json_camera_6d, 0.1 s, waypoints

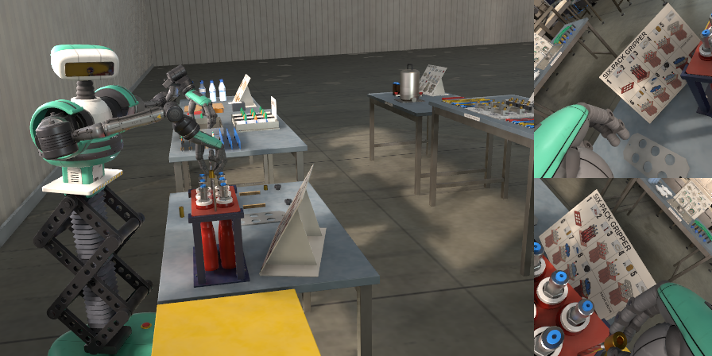R -169 -23 1657, 5 96 27, 92 -15 37, 11, tips 15 32 124, 24 58 125, 6 57 125, -10 43 56, -22 42 51. L -256 -211 2131, 5 96 28, -91 -7 41, 58, tips 15 -10 124, 23 -83 126, 7 -83 125, -10 -41 66, -22 -39 59. Base. Camera 799, -5 -96 -28
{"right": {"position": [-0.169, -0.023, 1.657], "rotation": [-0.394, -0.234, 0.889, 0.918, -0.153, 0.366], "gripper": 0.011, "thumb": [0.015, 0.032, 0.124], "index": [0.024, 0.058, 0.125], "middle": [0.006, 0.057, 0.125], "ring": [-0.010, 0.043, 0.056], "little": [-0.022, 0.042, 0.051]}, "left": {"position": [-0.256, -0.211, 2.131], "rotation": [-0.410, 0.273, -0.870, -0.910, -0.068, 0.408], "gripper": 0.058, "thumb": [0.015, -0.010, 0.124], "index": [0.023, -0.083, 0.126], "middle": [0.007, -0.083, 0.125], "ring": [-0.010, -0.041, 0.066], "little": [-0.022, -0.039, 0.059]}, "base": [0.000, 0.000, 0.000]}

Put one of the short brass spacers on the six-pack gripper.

{"right": {"position": [-0.165, -0.012, 1.661], "rotation": [-0.394, -0.232, 0.889, 0.918, -0.153, 0.366], "gripper": 0.000, "thumb": [0.017, 0.046, 0.120], "index": [0.022, 0.050, 0.123], "middle": [0.006, 0.052, 0.122], "ring": [-0.010, 0.044, 0.055], "little": [-0.021, 0.041, 0.052]}, "left": {"position": [-0.256, -0.211, 2.130], "rotation": [-0.418, 0.274, -0.866, -0.907, -0.075, 0.414], "gripper": 0.059, "thumb": [0.015, -0.010, 0.124], "index": [0.024, -0.084, 0.126], "middle": [0.007, -0.083, 0.125], "ring": [-0.010, -0.040, 0.065], "little": [-0.021, -0.039, 0.058]}, "base": [0.000, 0.000, 0.000]}
